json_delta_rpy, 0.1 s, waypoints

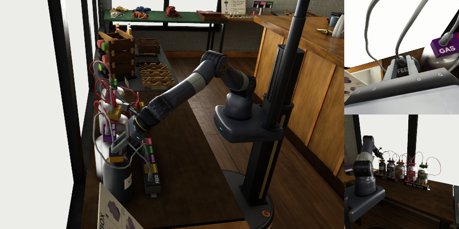R 713 409 250, 71 -1 -71, 0 -100 1, 28. Base. Camera 698 1295 891, -18 -85 -49, -98 17 6

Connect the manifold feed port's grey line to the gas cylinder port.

{"arm": {"position": {"x": -41.4, "y": 1.8, "z": 28.1}, "rotation": {"roll": -0.1, "pitch": 0.0, "yaw": 0.0}}, "base": {"forward": 0.4, "left": -0.2, "turn_left": 0.0}}
